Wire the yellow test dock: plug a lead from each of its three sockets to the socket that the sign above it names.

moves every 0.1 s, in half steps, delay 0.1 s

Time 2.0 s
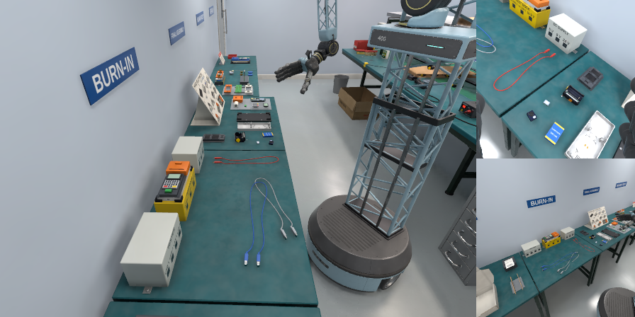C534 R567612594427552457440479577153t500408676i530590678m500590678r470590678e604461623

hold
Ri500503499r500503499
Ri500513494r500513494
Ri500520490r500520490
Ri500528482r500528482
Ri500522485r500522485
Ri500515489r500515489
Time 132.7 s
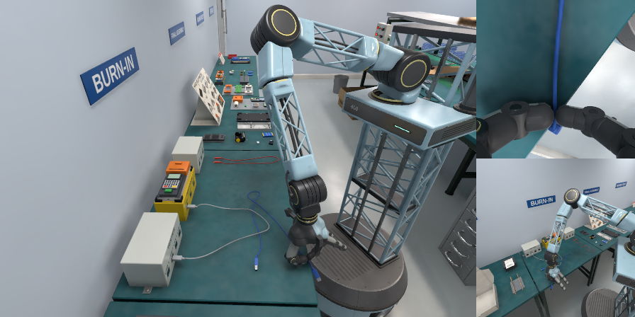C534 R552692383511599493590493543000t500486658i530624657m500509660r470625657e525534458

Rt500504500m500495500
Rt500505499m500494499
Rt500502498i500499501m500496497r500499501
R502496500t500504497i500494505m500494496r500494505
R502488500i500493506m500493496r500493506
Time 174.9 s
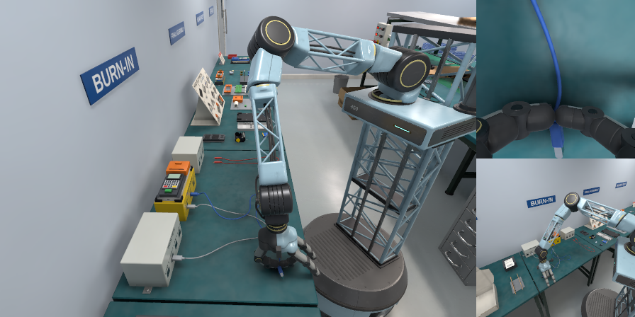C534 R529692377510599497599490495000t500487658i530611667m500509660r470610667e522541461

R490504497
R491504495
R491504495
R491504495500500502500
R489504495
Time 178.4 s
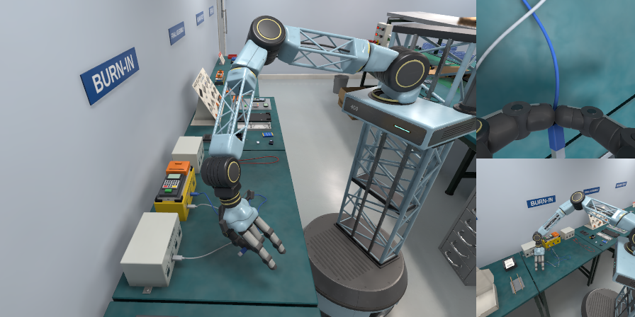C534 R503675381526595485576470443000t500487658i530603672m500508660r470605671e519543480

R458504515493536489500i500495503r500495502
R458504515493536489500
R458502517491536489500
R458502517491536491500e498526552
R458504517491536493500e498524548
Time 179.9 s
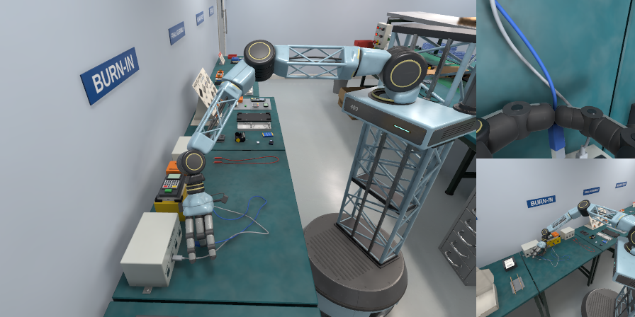C534 R468685391516583447504445416000t500487658i530595676m500508660r470594676e518565504

R478506501500502500500i500505498m500496498r500505498
R492502501t500502499i500508496m500497499r500508496
Ri500510495r500510495
R502498500500500502500i500509495r500509495
Ri500507496r500507496
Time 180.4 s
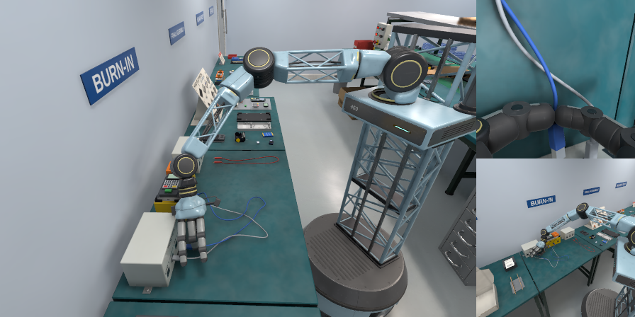C534 R463687391516583447503445416000t500487658i530602673m500508660r470602673e517569502

hold
hold
R498498500502502500500
R496494502504506502500i500502499r500502499
R494492501504508502500
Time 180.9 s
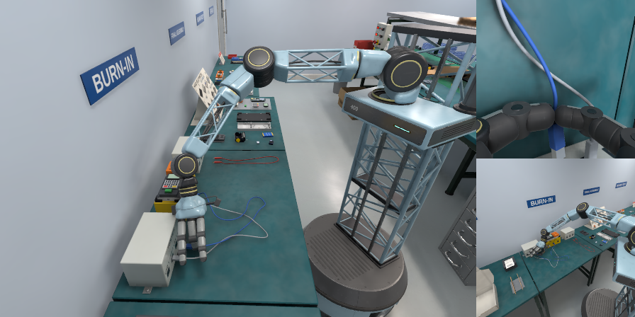C534 R462687391515583447503446416000t500487658i530609669m500508660r470609669e517569502

R494492503504508502500
R492496503
R492498501
R490500499
R490500499
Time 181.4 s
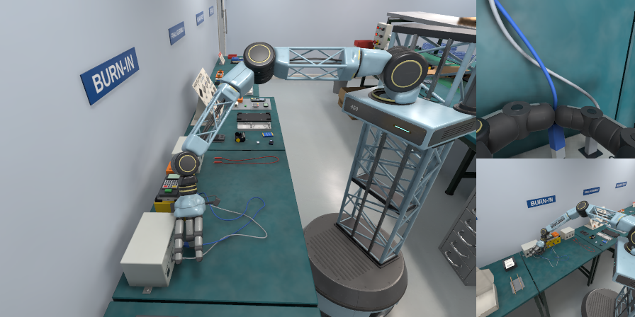C534 R460686392512585448500448415000t500487658i530611668m500508660r470611668e517565501

R492500501
R492500501
R494502499
R494504497
R494502497
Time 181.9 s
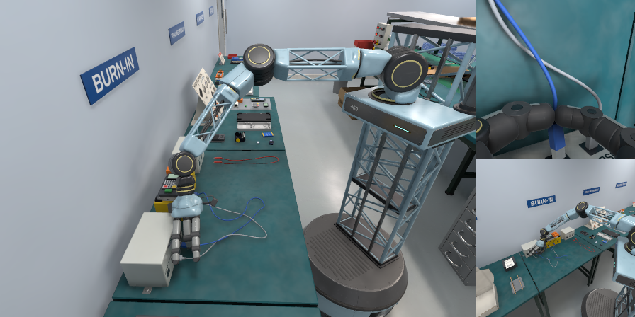C534 R458686392512585448500448415000t500487658i530611668m500508660r470611668e517566500

R494502497
R494502497
R494504497i500498501m500496498r500499501
R500500500t500503498i500496502m500495497r500497502
Ri500495503
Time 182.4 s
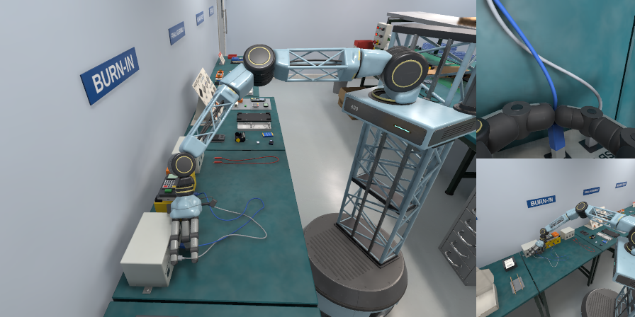C534 R457686391510585448500448415000t500487658i530609668m500508660r470610668e517566499

Ri500494503
Ri500495503r500497501
hold
Ri500498502r500496502
R502500500500500500500t500504498i500497502r500494503
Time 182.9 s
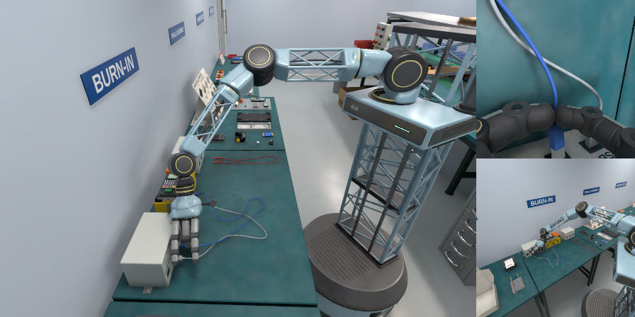C534 R458686391511585448500448415000t500487658i530603672m500508660r470605671e517566499

R502496500500500504500i500495502m500494497r500493504
R502494498499498508500i500497501m500495497r500493503
R504492498499498508500t500502499i500500499m500497499r500499501
R502490500501500510500i500506497r500505497
R502490500501500510500i500508496r500509496
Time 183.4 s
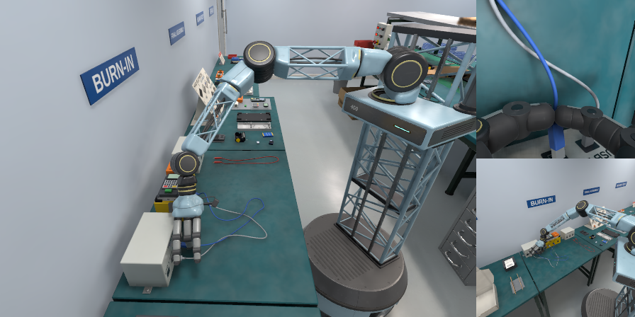C534 R458685391507585448504448415000t500487658i530599674m500508660r470599674e517564500

R502490500501500510500i500508496m500497498r500508495
R502492500499500510500
R498492500499500508500i500504498r500504498
hold
hold
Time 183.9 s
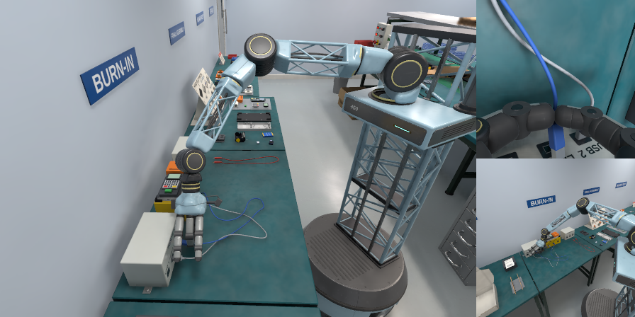C534 R458683391500586448508448415000t500487658i530609669m500508660r470609669e518558501

Ri500501499r500501499
Rr500502498
R504500500
R510502499r500500499
R512506499502504500500
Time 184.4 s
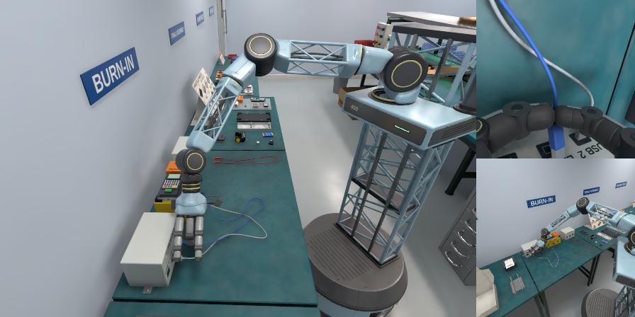C534 R458683391500586448508448415000t500487658i530610668m500508660r470612667e518558501

R510512497502508496500
R508516497505512494500
R506518497505514493500
R506514497505512494500
Rt500503498i500499500m500496498r500499501
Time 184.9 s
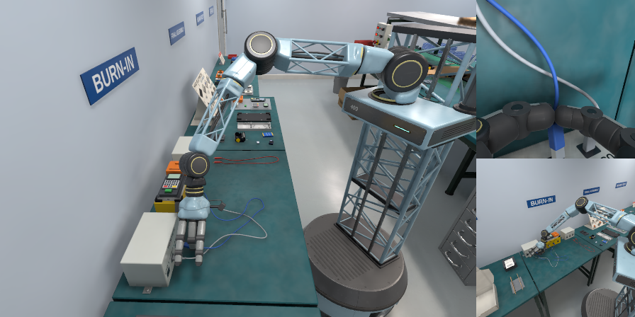C534 R461687390499587451498451413000t500487658i530610668m500508660r470610667e517555497

Rt500502499i500498501m500497499
Ri500499500
Ri500501500
R498500498m500497498
R496498500
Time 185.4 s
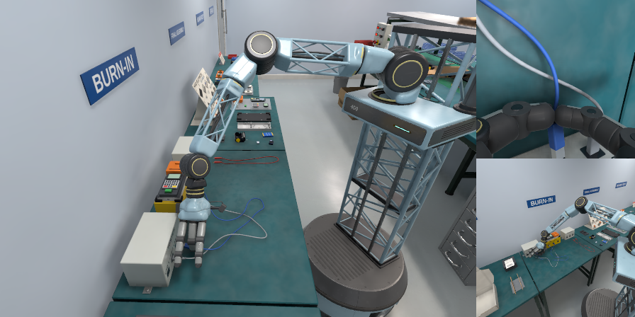C534 R461687390499587452497452413000t500487658i530610668m500508660r470609668e517555496

R494496499
R492496501
R492498501
R492502499
R492502499
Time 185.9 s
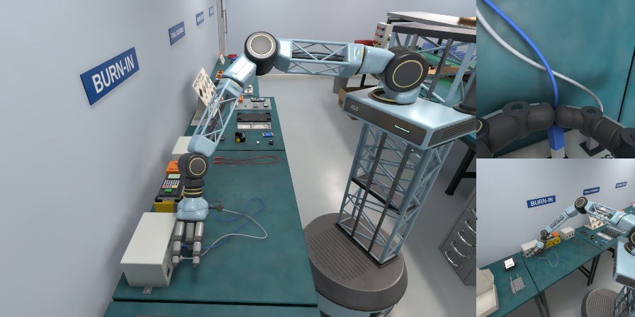C534 R459687391499588452497452413000t500487658i530610668m500508660r470609668e517555496

R494502497
R494500499
R496502498
R494502497
R496502498
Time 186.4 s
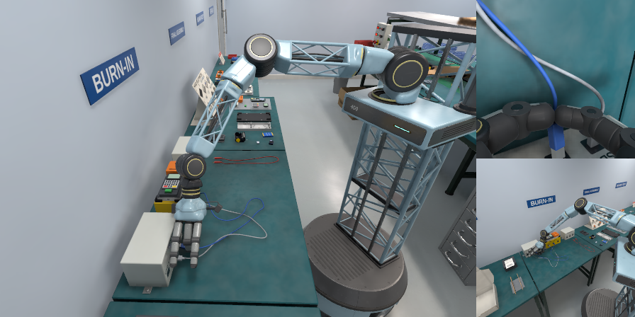C534 R458688390499588452497452413000t500487658i530610668m500508660r470609668e517557495

R494500499
R496502500
R496502500
R496502500
R496500500
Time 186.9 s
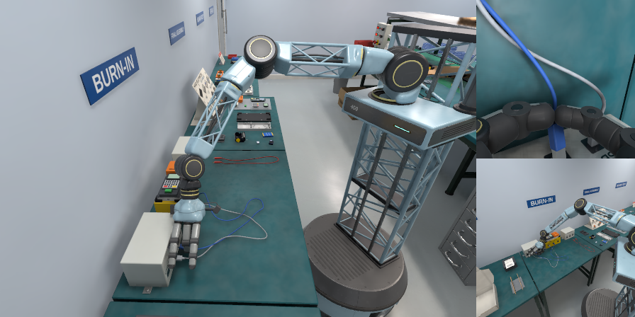C534 R456688390499587452497452413000t500487658i530610668m500508660r470609668e517558495

R496500500
R496500500
Rt500503498m500496498
R500498500i500498501r500499501
Ri500497502r500497502
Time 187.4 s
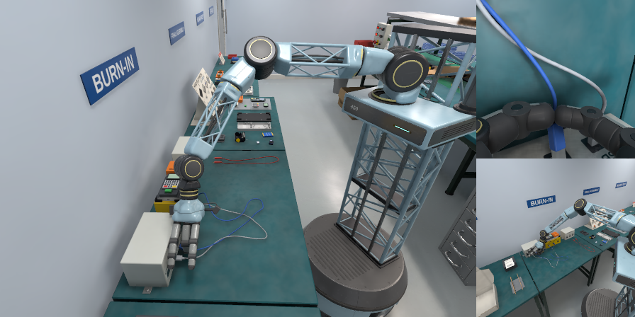C534 R456688390499587452497452413000t500487658i530610668m500508660r470609668e517559494

Ri500497502r500496503
Ri500496502
hold
hold
R500496502500500502500t500504498i500498501m500495497r500497501
R502494502500498504500i500496502r500496502
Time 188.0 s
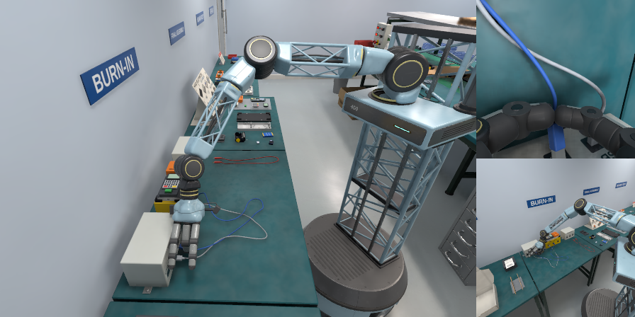C534 R456688390499587452497452413000t500487658i530605671m500508660r470605671e517559494

R502492502499496506500i500494503m500494497r500495503
R502490500499496506500i500493504r500494503
R500490500i500496502m500495497
R500490500500498504500i500497502m500494497
R500492502501496506500m500495497
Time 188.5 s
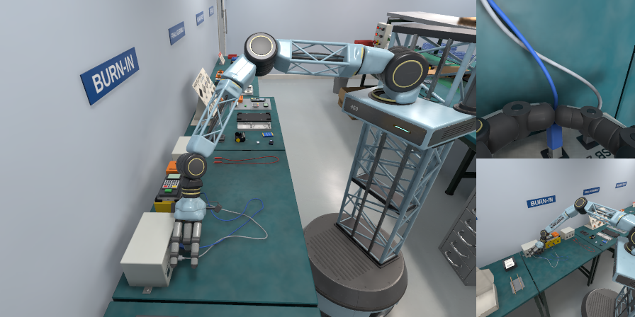C534 R457686390497587451500451413000t500487658i530598675m500508660r470598675e517556495

R500490502501496506500i500499500m500494497
R500490502499496506500i500499500r500499501
R500492502499496506500t500505497i500499500r500498501
R500492502i500499501
R500490502502498504500
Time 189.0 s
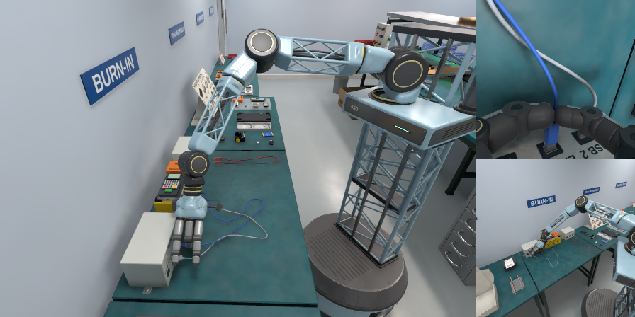C534 R457685390494587451506451413000t500487659i530596675m500508660r470597676e518553496

hold
hold
R500500500500500502500
hold
hold
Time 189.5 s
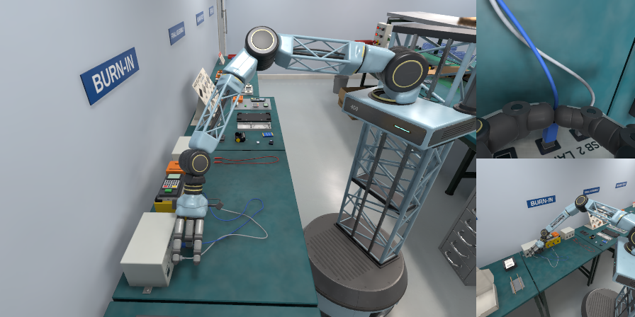C534 R457683390493587451508452413000t500487659i530595676m500508660r470595676e518551496

hold
R498498500
R494498499
hold
R492500501
R490498501
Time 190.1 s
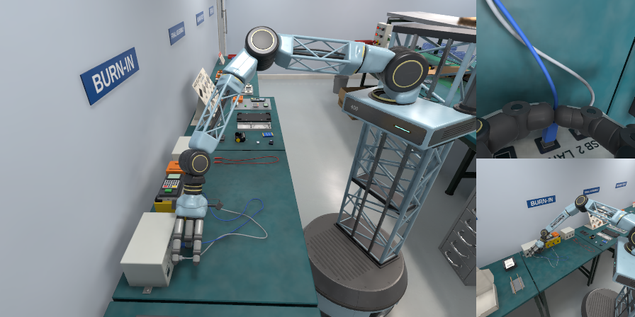C534 R456683390492587451508452413000t500486659i530595676m500508660r470595676e518551496

R488498501
R486498502
R486498502
R484498502
R482498502
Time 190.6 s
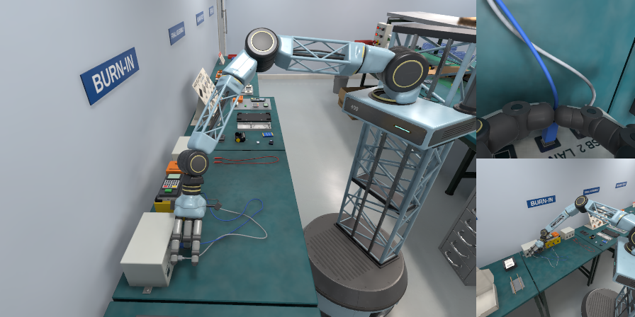C534 R455684390493587451508452413000t500486659i530595676m500508660r470595676e518553495

R479498504
R479496504
R478498501
R476498501
hold
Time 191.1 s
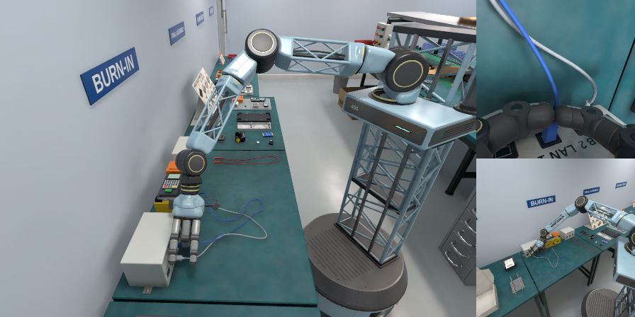C534 R454684390493587451508452413000t500487659i530595676m500508660r470595676e518554495

hold
R488498501
R498498500
R500498500t500503497i500507496m500497498r500507496
Rt500498498i500520488m500504499r500519489
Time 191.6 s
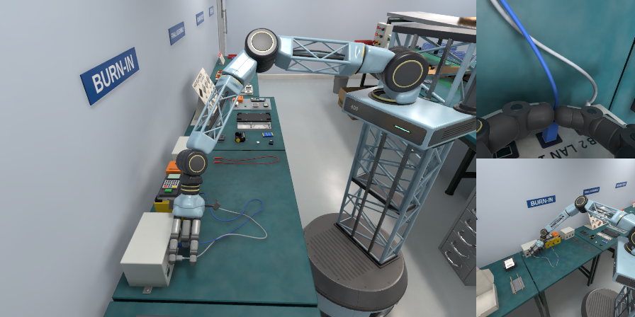C534 R454684390492587451507452413000t500486659i530595676m500508660r470595676e518553495

R498498502t500494499i500521487m500509500r500521488
Rt500494499i500516490m500510501r500517489
Rt500494500i500513490r500514489
Rt500495500i500510492m500503500
Rt500496500i500507494
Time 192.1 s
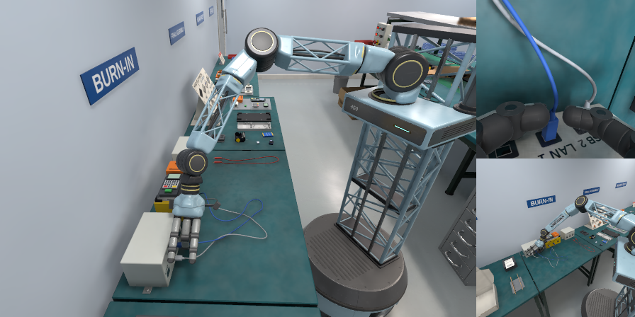C534 R454683390492587451508452413014t500481658i530620661m500518660r470620661e518553496

R502496502m500499500
R514478504
R525458511t500500501
R526446537t500502501
R520448569
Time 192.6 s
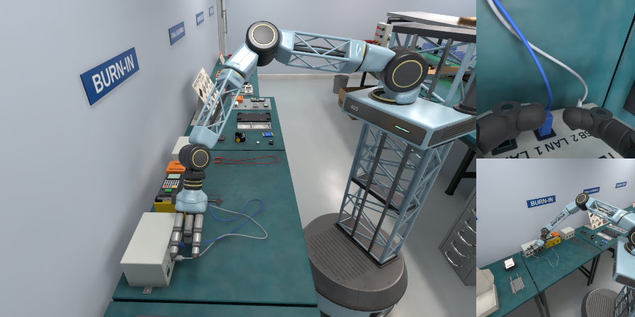C534 R457678392492587451508452413016t500478658i530625657m500517660r470624657e519547497

R513466596502500498500t500502500
R511484610506502499500
R509498612508502499500
R509500612510504501500
R509500614512504501500
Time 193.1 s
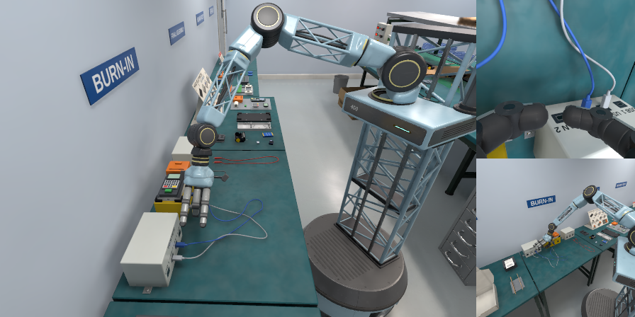C534 R460672417491589455507455411014t500480658i530625657m500517660r470624657e524535513

R509498612512504501500
R509500610512504501500
R509502612512506501500
R509500612514506502500e526466537
R511500612514504500500e526468537
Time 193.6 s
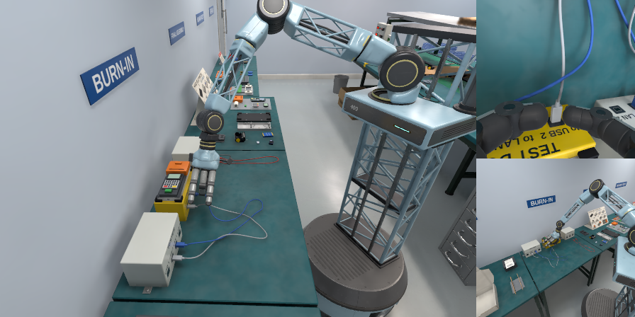C534 R463672446487592464504464407014t500480658i530625657m500517660r470624657e530525524

R511500612512504499500
R509500612512504501500
R509500612514506502500
R509498610514506502500
R509498610512506499500
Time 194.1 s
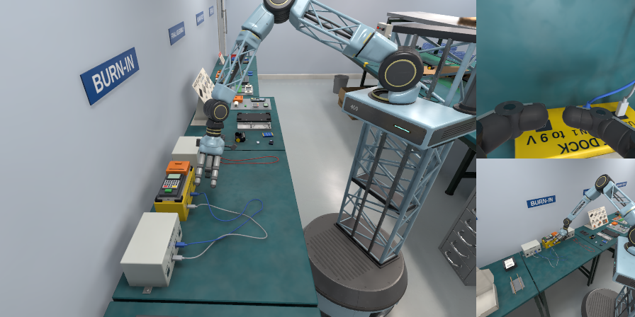C534 R465672475484596475500475403014t500480658i530625657m500517660r470624657e537517533

R509500612512504499500
R509500612512504501500
R511502610514504502500
R511500612512506501500
R509500612512506501500
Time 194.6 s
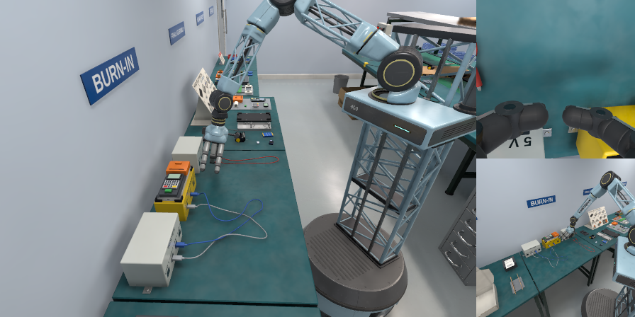C534 R468672503483597486496485401014t500480658i530625657m500517660r470624657e543512540

R507502612510504501500
R508506604508502499500
R509510594
R509514580e524520553
R507514561e519520544
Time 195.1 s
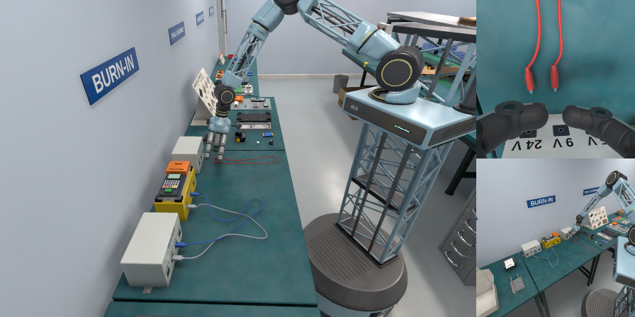C534 R470674529483598492494491401014t500480658i530625657m500517660r470624657e549512550

R505512545e514516532
R503510525e506510515
Re502504504
hold
hold
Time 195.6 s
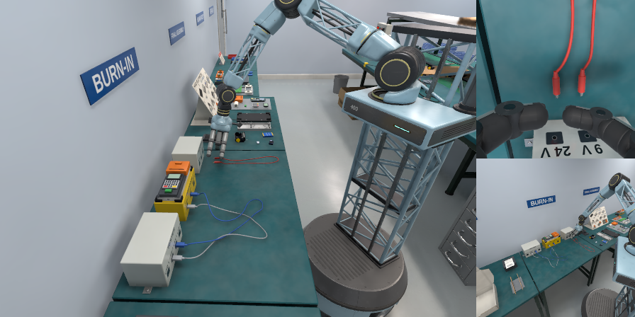C534 R471676537483598492494491401014t500480658i530625657m500517660r470624657e552516558

hold
R508522497500496500500
R515546494500490500500
R519560494500486500500
R515554496500488502500
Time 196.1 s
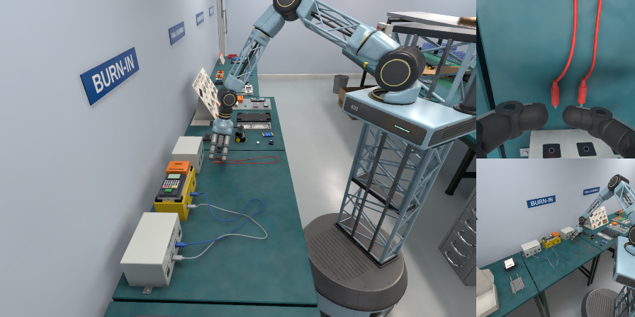C534 R472682537483598491498491400014t500480658i530625657m500517660r470624657e551519558

R510544497500492502500
R504534496
R500518500
R500506500
hold
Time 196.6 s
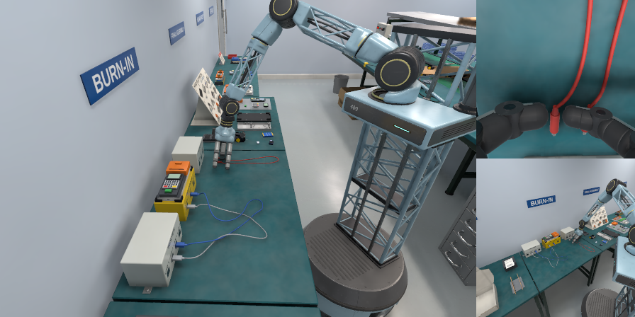C534 R474691536483598490503491400014t500480658i530625657m500517660r470624657e548526559

hold
hold
R500502500
R498504500
hold
R496504498
